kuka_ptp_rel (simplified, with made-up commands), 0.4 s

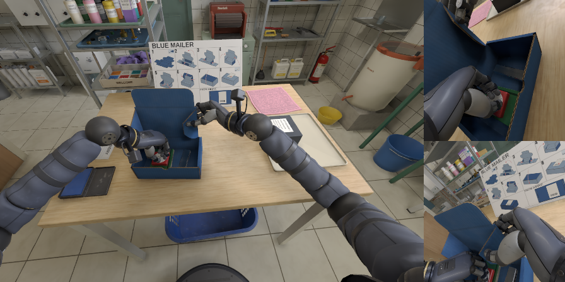R joints 37 27 -40 111 42 -44 84, 563 27 173, 7 94 -34, 100 -7 0, 34, tips 13 19 124, 21 68 125, 4 67 125, -12 67 122, -27 74 109. L joints 42 45 -44 113 62 -71 0, 504 142 46, 1 0 -100, -65 76 -1, 8, tips 15 -36 124, 21 -59 125, 4 -58 125, -13 -59 121, -28 -61 109. Torso joints 674. Base. Camera 127 -7 534, 67 -5 -74, -8 -100 0

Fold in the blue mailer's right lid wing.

R: PTP_REL {A1 0.75, A2 -1.87, A3 -0.55, A4 -1.49, A5 -1.06, A6 -0.27, A7 0.09}
R: GRIP(22.1)
R: SET_thumb({thumb_x 0.2, thumb_y 7.2, thumb_z -0.9})
R: SET_index({index_x 0.0, index_y -4.7, index_z -1.0})
R: SET_middle({middle_x 0.0, middle_y 1.0, middle_z -0.8})
R: SET_ring({ring_x 0.0, ring_y -2.6, ring_z 0.0})
R: SET_little({little_x 0.0, little_y -8.0, little_z 0.0})
L: GRIP(11.6)
L: SET_thumb({thumb_x 0.0, thumb_y 1.0, thumb_z 0.0})
